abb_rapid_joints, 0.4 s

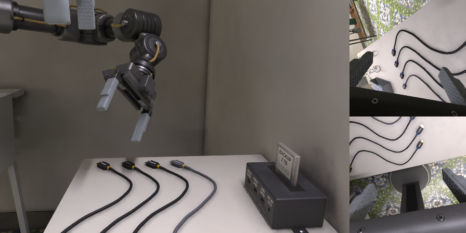R joints 141 10 -117 107 -58 43 -172, 450 -82 335, 0 0 -100, 0 -100 0, 110. L joints 81 46 -83 101 -60 34 115, 471 153 144, -27 -71 -65, 50 47 -73, 110. Torso joints 698. Camera 531 -411 310, 9 96 -26, 100 -9 1
T_ROB_R: MoveAbsJ [141.0,9.9,-116.8,107.3,-58.4,43.0,-172.5], vmax, fine, tool0;
T_ROB_R: g_MoveTo 110.0;
T_ROB_L: MoveAbsJ [81.2,45.9,-83.5,101.4,-60.3,34.0,115.2], vmax, fine, tool0;
T_ROB_L: g_MoveTo 110.0;
Set_torso [698.2];

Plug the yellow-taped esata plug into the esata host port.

T_ROB_R: MoveAbsJ [140.9,10.0,-116.8,107.4,-58.3,42.9,-172.4], vmax, fine, tool0;
T_ROB_L: MoveAbsJ [95.5,34.1,-102.8,97.6,-64.4,30.5,114.5], vmax, fine, tool0;
